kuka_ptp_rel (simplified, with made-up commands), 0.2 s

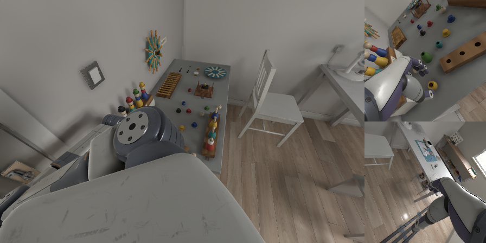R joints 110 4 -83 69 -108 90 -116, 621 67 1240, 0 0 -100, 100 0 0, 96, tips 15 -12 123, 21 106 124, 4 106 125, -13 107 122, -28 104 102. L joints -66 -2 64 124 61 -46 -8, 34 550 837, 1 0 -100, -71 -71 0, 44, tips 15 -18 125, 23 -76 126, 7 -76 125, -9 -40 66, -22 -39 59. Torso joints 725. Base. Head 71 48. Camera 76 74 1435, 22 63 -75, 94 -33 0

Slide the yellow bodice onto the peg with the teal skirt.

R: PTP_REL {A1 0.14, A2 -0.09, A3 0.07, A4 -0.17, A5 0.08, A6 0.10, A7 -0.10}
L: PTP_REL {A1 -0.49, A2 -0.07, A3 -0.56, A4 -0.32, A5 -0.87, A6 1.15, A7 1.24}
L: GRIP(43.3)
SET_torso({t1 -1.4})
